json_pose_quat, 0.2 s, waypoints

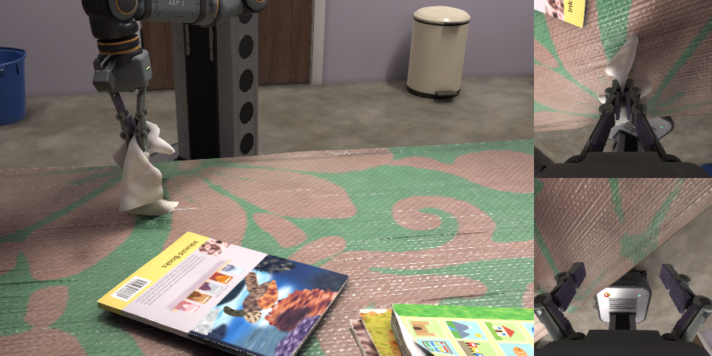R 606 12 138, 0 0 -100, 0 -100 0, 106. L 475 329 128, -3 10 -99, 50 -86 -10, 5. Camera 1167 1095 565, -72 -53 -45, -59 81 1
{"right": {"position": [0.606, 0.012, 0.138], "rotation": [0.001, 1.000, -0.001, -0.001], "gripper": 0.106}, "left": {"position": [0.475, 0.329, 0.128], "rotation": [0.052, -0.964, -0.260, 0.003], "gripper": 0.005}}

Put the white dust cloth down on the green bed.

{"right": {"position": [0.605, 0.012, 0.138]}, "left": {"position": [0.516, 0.291, 0.100], "rotation": [0.036, -0.966, -0.256, -0.011], "gripper": 0.004}}
